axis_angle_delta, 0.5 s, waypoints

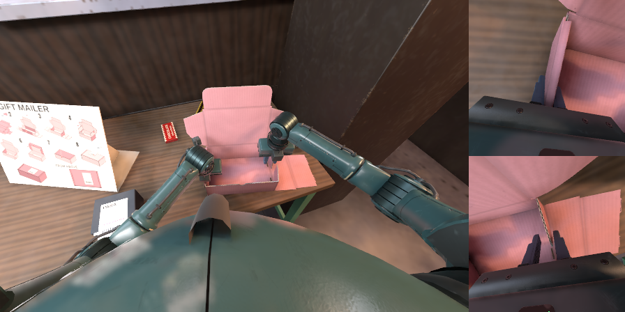R 504 -180 835, 17 -1 -99, -2 -100 0, 26. L 491 59 801, 39 0 -92, -1 -100 -1, 9. Base. Head -5 52. Camera 101 -7 1386, 62 -6 -78, -9 -100 0

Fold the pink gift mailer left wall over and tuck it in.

right position: 0.0 -3.1 5.5; rotation: -0.11 -0.99 0.03 10.1
left position: 0.0 -0.1 -1.7; rotation: 0.26 -0.67 -0.70 0.4; gripper: 0.8
base: 0.0 0.0 0.0
